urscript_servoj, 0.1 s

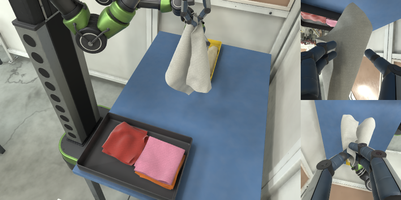R joints -24 22 123 -4 -94 -170, 553 -13 476, 14 13 -98, -96 -21 -17, 0, tips 0 -3 146, 12 4 146, -12 5 148. L joints 8 -7 99 52 -43 -169, 542 109 248, 27 -81 -51, 95 32 0, 56, tips 0 37 145, 12 -36 147, -12 -36 147. Torso joints 822. Base. Camera 689 -718 892, -25 60 -75, 92 39 0
servoj([-0.4159, 0.3762, 2.1387, -0.0775, -1.6459, -2.9594]) # right
rq_move(255) # right
set_thumb([0.000, -0.003, 0.146]) # right
set_index([0.012, 0.004, 0.146]) # right
set_middle([-0.012, 0.005, 0.148]) # right
servoj([0.1413, -0.1235, 1.7356, 0.8993, -0.7451, -2.9551]) # left
rq_move(141) # left
set_thumb([0.000, 0.037, 0.145]) # left
set_index([0.012, -0.036, 0.147]) # left
set_middle([-0.012, -0.036, 0.147]) # left
set_torso([0.822])
set_base([0.000, 0.000, 0.0000])

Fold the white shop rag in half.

set_thumb([0.000, 0.021, 0.131]) # right
set_index([0.012, -0.013, 0.138]) # right
set_middle([-0.012, -0.016, 0.137]) # right
servoj([0.1094, -0.1493, 1.7609, 0.8766, -0.7204, -2.9261]) # left
rq_move(140) # left
set_thumb([0.000, 0.038, 0.145]) # left
set_base([0.000, 0.000, 0.0001])
